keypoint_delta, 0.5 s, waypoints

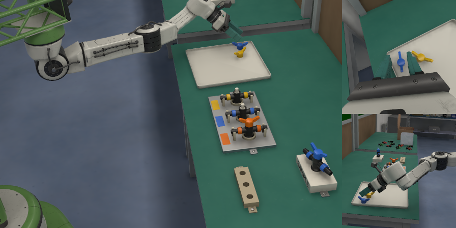R 211 1016 1905, 74 66 -15, -19 0 -98, 43. Base. Camera 1886, -5 60 80, 100 8 0

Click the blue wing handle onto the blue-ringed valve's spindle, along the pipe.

R507533499494498464506499533 B500500500
